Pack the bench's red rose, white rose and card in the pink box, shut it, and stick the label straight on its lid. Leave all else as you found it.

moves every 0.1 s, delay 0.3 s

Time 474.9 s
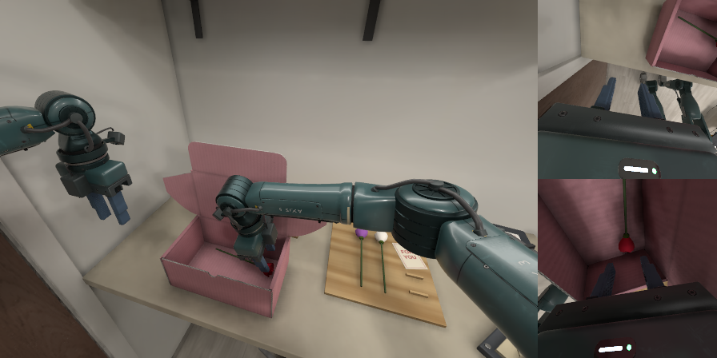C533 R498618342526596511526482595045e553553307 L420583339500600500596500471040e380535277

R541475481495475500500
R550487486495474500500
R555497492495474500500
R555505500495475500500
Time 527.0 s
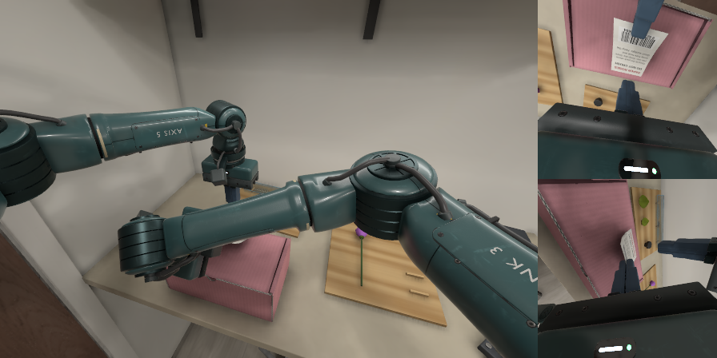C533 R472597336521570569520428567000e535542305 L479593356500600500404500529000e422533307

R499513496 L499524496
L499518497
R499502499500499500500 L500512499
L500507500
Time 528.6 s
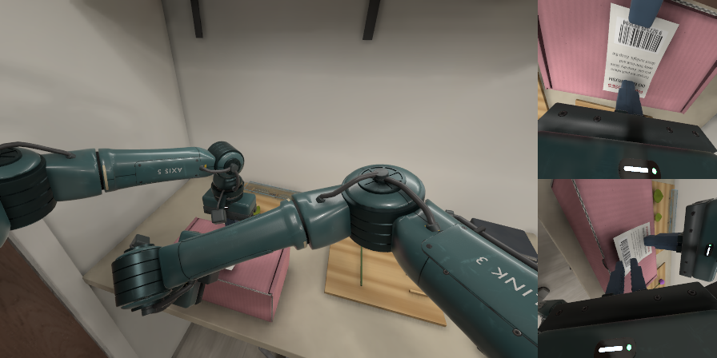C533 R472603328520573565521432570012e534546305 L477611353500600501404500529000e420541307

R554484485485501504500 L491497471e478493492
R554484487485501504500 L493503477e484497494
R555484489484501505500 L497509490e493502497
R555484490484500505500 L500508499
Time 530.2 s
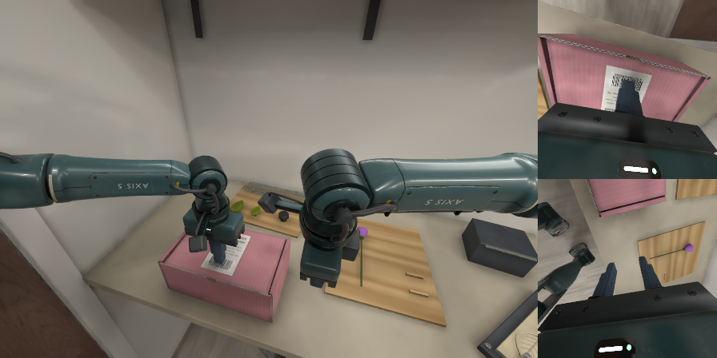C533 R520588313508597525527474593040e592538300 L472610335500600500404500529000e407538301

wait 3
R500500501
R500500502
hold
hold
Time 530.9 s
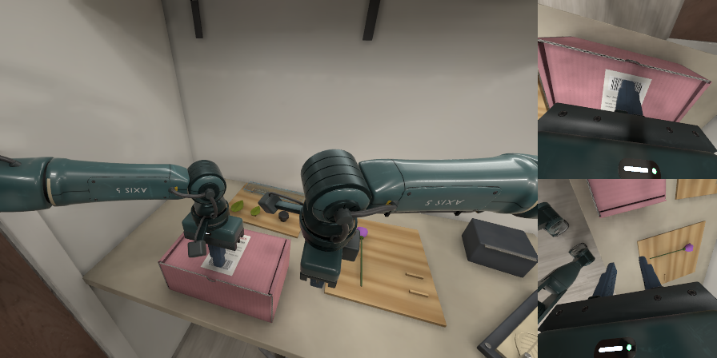C533 R520588313508597525528474593040e592539300 L472612334500600501404500529000e407539301

hold
L496484502499500500540
L489463505
R500500500 L478452510
L468455512
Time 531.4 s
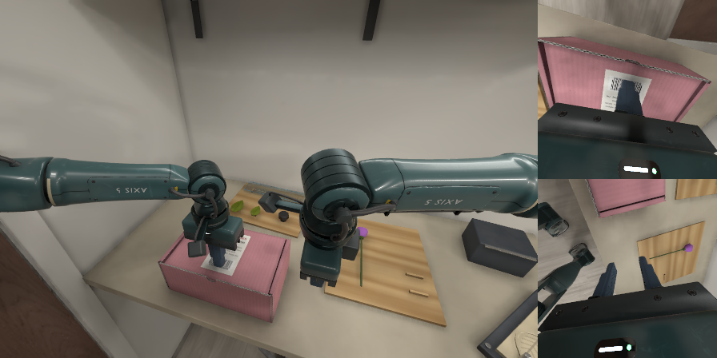C533 R520588313508597525528474593040e592539300 L472612334500600501404500529000e407539301

L462458514
L464462514e484484485
L477476509
hold
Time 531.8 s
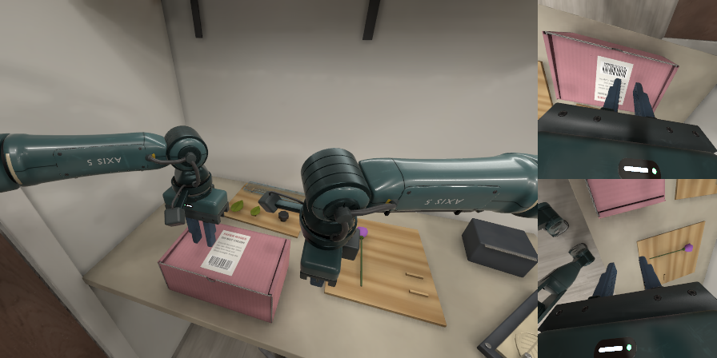C533 R520588313508597525528474593040e592539300 L465597337500600500404500529023e401532297

hold
hold
L500500500
hold
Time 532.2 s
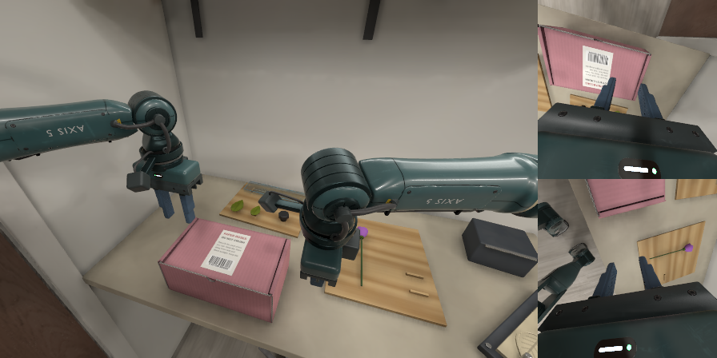C533 R520588313508597525528474593040e592538300 L453584341500600500404500529040e396528292

hold
hold
hold
hold
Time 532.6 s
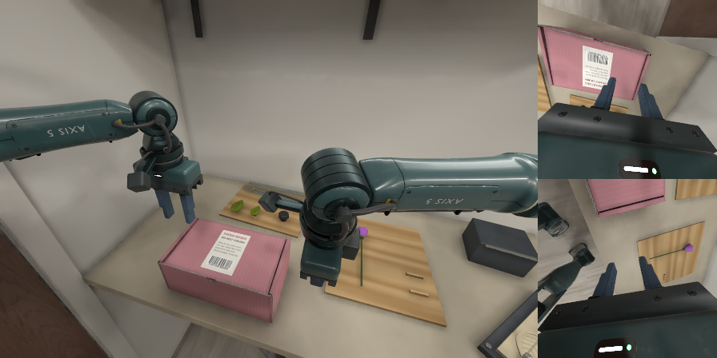C533 R520588313508597525528474593040e592538300 L453584341500600500404500529040e396528292

hold
hold
hold
hold
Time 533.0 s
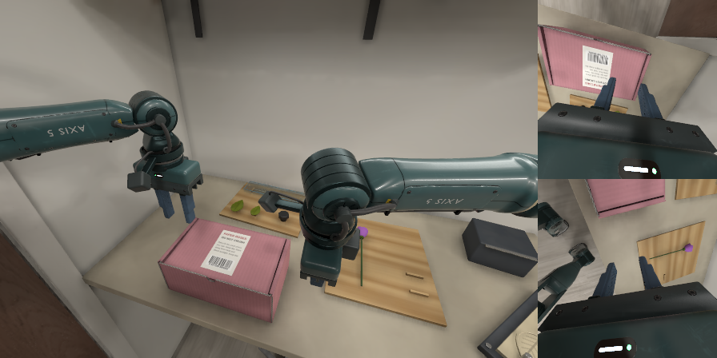C533 R520588313508597525528474593040e592538300 L453584341500600500404500529040e396528292

done
